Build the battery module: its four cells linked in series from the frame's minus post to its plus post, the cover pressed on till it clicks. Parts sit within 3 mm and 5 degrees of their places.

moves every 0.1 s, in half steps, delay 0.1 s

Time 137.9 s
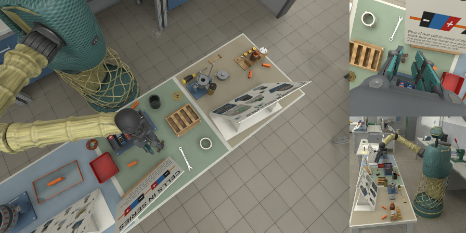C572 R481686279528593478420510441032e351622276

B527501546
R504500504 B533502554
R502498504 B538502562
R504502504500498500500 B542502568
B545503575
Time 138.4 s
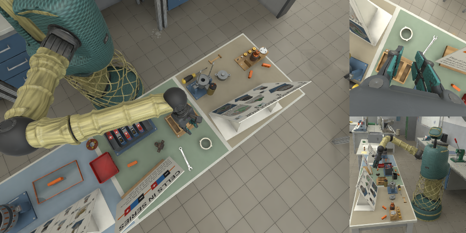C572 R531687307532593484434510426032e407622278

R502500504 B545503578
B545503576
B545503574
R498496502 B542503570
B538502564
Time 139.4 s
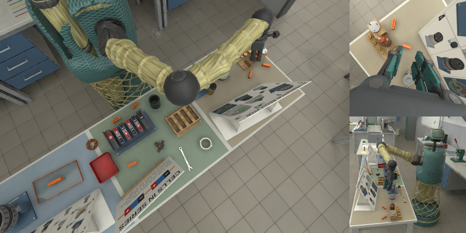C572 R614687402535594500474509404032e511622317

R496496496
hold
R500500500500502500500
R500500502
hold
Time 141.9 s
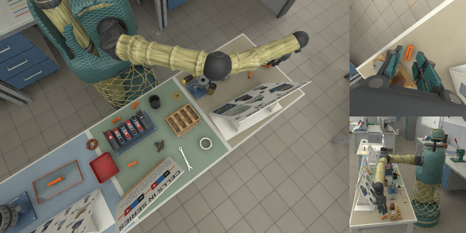C572 R655720413506597523474524406036e544645351

hold
hold
hold
hold
R496514502500498500492
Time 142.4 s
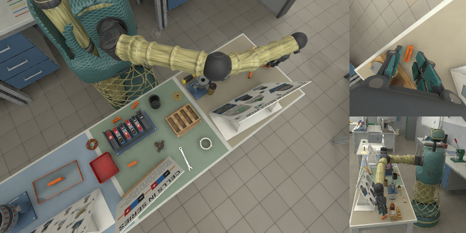C572 R655721413506597523474524406036e543645351

R494532502500498500491
R496542504
R500538506
R498528506
R498516506
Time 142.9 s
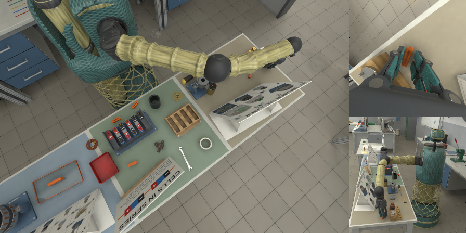C572 R655731414506597523475523406027e544649351

R500506504
hold
hold
R498498500500500500473
hold
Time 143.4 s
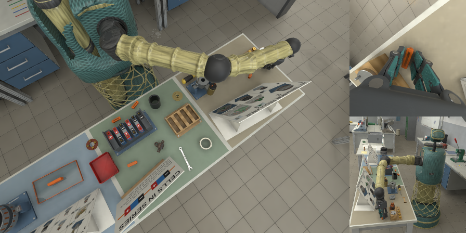C572 R655732414506597523475524406026e545650352

hold
hold
hold
hold
R500480502
R500458502
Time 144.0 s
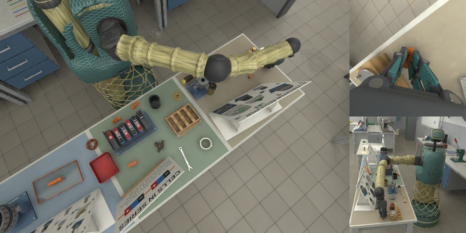C572 R655730414506597523475524406016e545649352

R498432500496492494500
R492414501489482487500
R486402501483478479500
R478400499478478471500
R470404498476476468500
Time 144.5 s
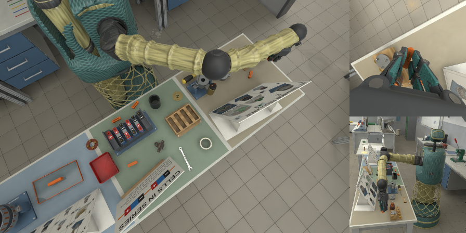C572 R652708414518597513492515401016e538635347

R458410499476476470500
R444416500476474473500
R428422501479470479500
R414430500481468491500
R406444498484466501500
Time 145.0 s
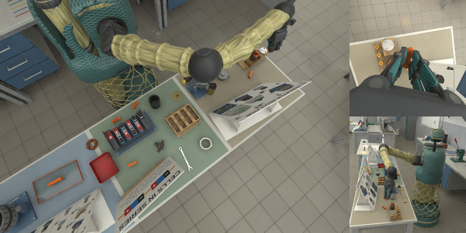C572 R635686413538592502519494402016e524621334

R398458499486466505500
R394470501486466505500e454498447
R396478501486466505500e459506451
R404488500488468507500
R428494499490476507500
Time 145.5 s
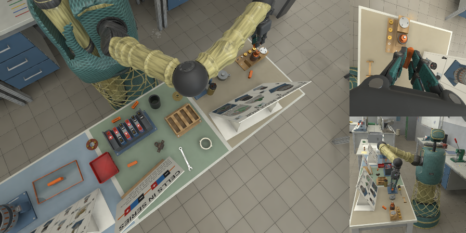C572 R608678413536593502548483414016e512620320

R456498501494486504500
R480502501
R494502502498498502500
hold
hold
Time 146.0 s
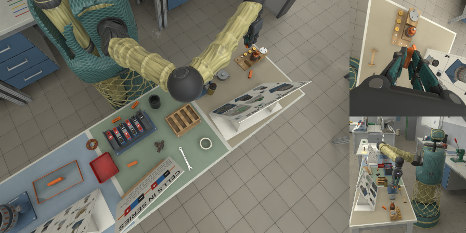C572 R602678413535594501555481418016e509620317

hold
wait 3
B500500498
B500500490
B500500480
R498498498502500500500 B500500469
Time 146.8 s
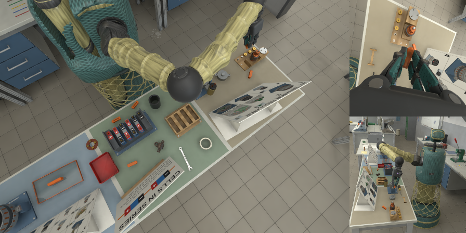C572 R602678409534594500553481417016e506620314

B500500460
R498500498 B500500450
R498500498 B500500442
R498498498 B500500435
B500500429
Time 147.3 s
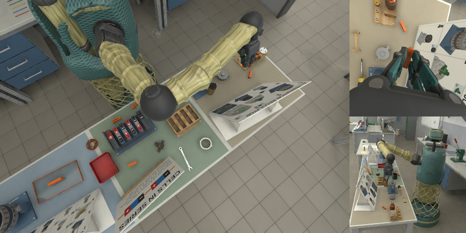C572 R591679373534594495537482409016e477621295

R498498500 B500500424
B500500421
B500500419
B501500419
B501500420
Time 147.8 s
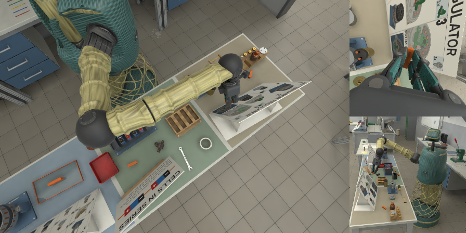C572 R560679319531594486510482402016e428621277

B500500424
B500500428
B500500434
B500500441
B500500449
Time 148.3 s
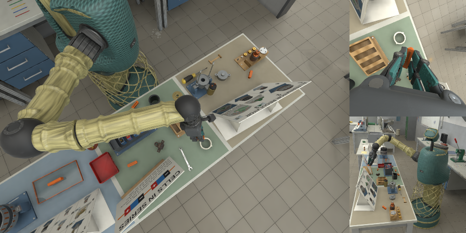C572 R519679280527594478483482403016e382621275

R502498502 B500500458
R504500504 B500500467
R504500504 B500500478
B500500488
R504498504
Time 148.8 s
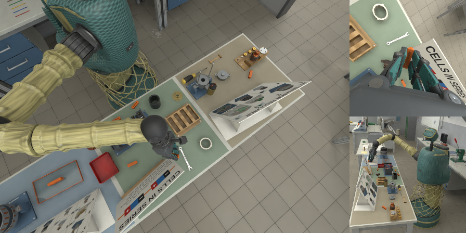C572 R497679266524594475471482406016e363621277

hold
hold
hold
R498498504
R489500515498494502500
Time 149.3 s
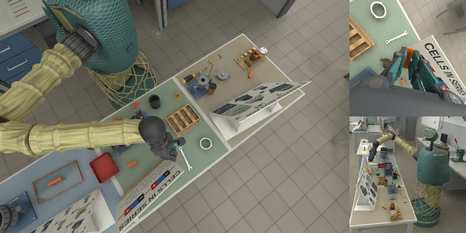C572 R496678266523594475471482406016e363620277

R476500530498488504500
R459500549496480506500
R444500564497474508500
R437500574495470510500
R433502577495468512500
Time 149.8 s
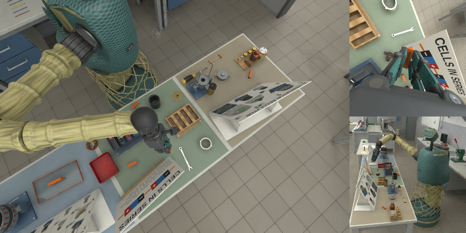C572 R487679277523594475488478403016e353623278

R433504579497468512500
R431506577499468512500
R433508575503470514500
R439510572507470516500
R452510561515476519500e488516499
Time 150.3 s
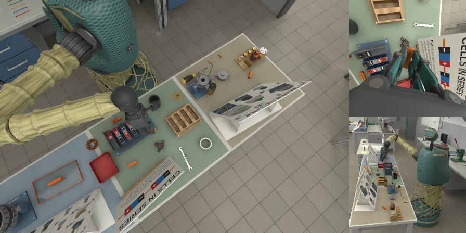C572 R468680298520596479519476405016e341629278

R461512549522482523500
R467514542524484525500
R467516544524482523500
R461524551523480521500
R457534553521480519500
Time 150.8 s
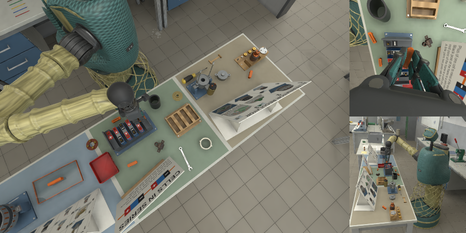C572 R458685311504600500538498408016e341631278

R461550549515478513500
R467560542510478507500
R478562528506482506500
R491554513504486504500
R498540504
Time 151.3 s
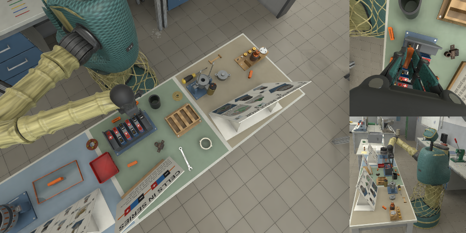C572 R449699321493599510554512417016e340637276

R500524502
R500510502
R500502502
hold
hold
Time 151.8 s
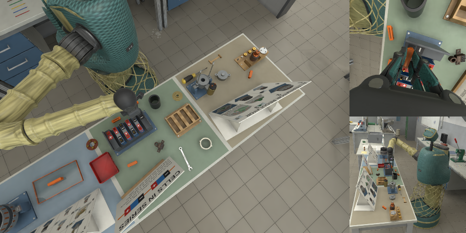C572 R449704321493599510556512418016e341638276

hold
R500502500
R500504500
R500508500
R502508502500498500500
R502508502
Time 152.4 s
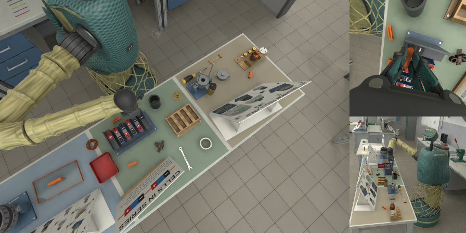C572 R449705321493599510556512418016e341638275

R500508500
R500510500
R500510500
R500510500
R500510502
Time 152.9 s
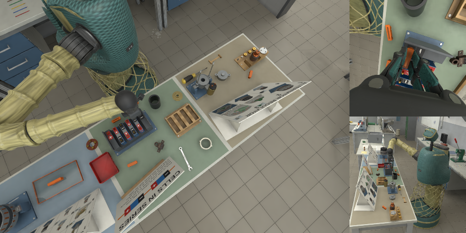C572 R449708321493599510557512418016e341639275

R500508502
R500508500
R500508500
hold
R500500500500500500500
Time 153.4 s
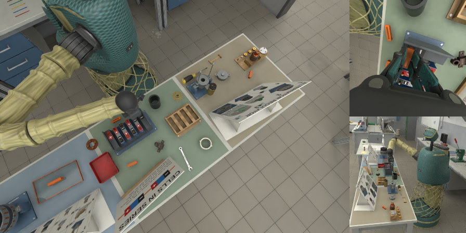C572 R449709321493599510557513418016e341639275

hold
hold
hold
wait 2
R500500502500500500511
hold
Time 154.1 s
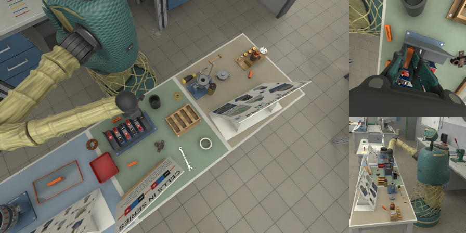C572 R449709321493599510557513418020e341639275

hold
hold
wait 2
R500480500
R502460500
R510442503500500498500
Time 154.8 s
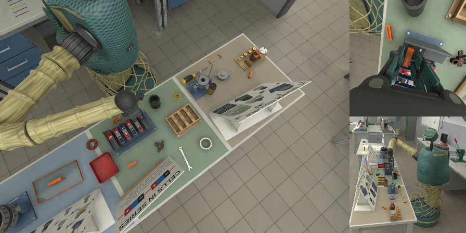C572 R449705321493599511557512418027e341638275

R524432506500498496500
R553438511496496496500
R579452515493494492500
R595470518487494487500
R593482518481494479500
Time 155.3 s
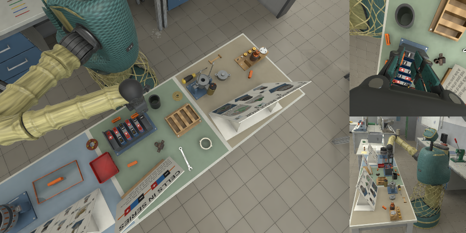C572 R465691324499600505560504420027e354623278

R585492514476496473500
R577496513476496471500
R575498513480496469500
R579498515482494471503e549480507
R589500516491494481500
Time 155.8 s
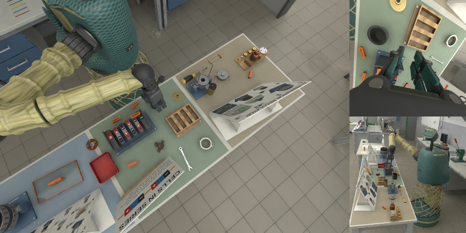C572 R487689328523596486561474425030e369612281

R599500520497492490500
R606500521500492494500
R604500521500492496500
R604500521502492496500
R605500519502492494503
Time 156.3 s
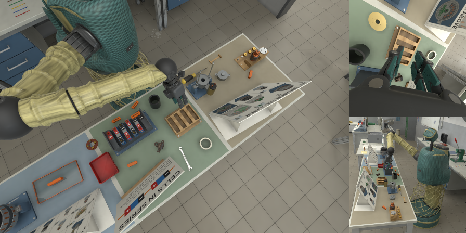C572 R514689333528595487565471429030e395605286

R605500519500492494500
R605498519500492496500
R606500521500492496500
R603500519500492494500
R603500519500492494500
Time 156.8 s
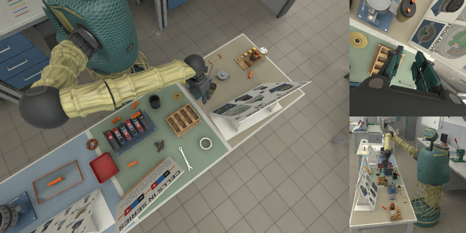C572 R542688338532594489569469434033e420605293

R605502519500492496503
R606504521500492496500
R603506519498492494500
R597508518498494494500
R587510516500494496500
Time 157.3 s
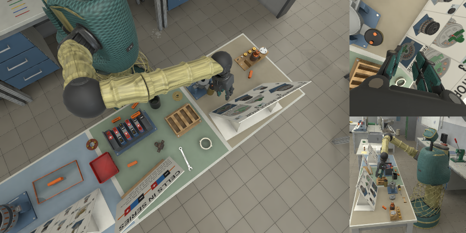C572 R570689344535593490572467439036e443609302

R565510512500496496500
R540506505
R518502501
R506500500500498498500
hold
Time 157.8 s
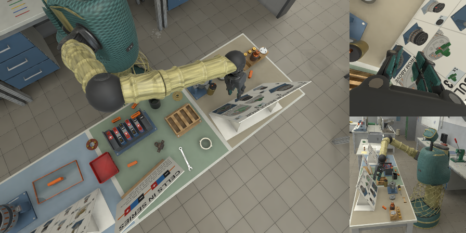C572 R580691346536593491573466441036e451613306

hold
hold
hold
R498500498
hold
hold
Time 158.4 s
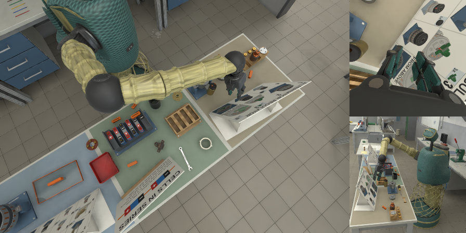C572 R580691345537593491573466441036e450613305

hold
B500500501
B500500511
B500500528
R502502506 B500500544
R505502508 B500500552
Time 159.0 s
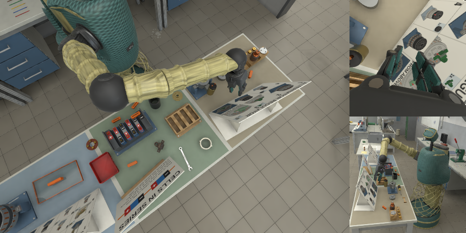C572 R585691355537593494576466445036e461613310

B500500552
B500500543
B500500526
R498500496
R496498494
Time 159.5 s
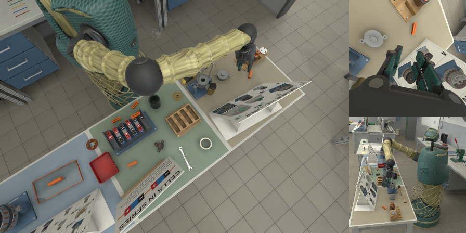C572 R597691385538593499583466457036e478613320

R498498496
hold
hold
hold
hold
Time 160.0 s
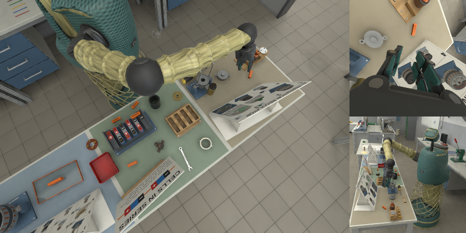C572 R597691384538593499583465457036e478613319

hold
hold
R514502507
R531508514502498502500
R554518525506494506500
R568524530511492509500
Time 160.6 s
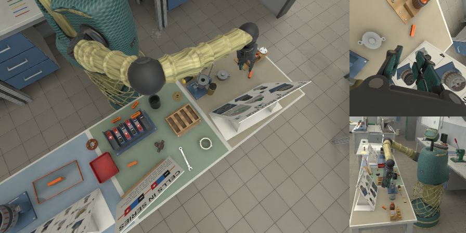C572 R601692386536593500584467457036e483617323

R574530533517492515500
R570538533523490519500
R564548530525490518500
R556556526525490518500
R543564521521492515500
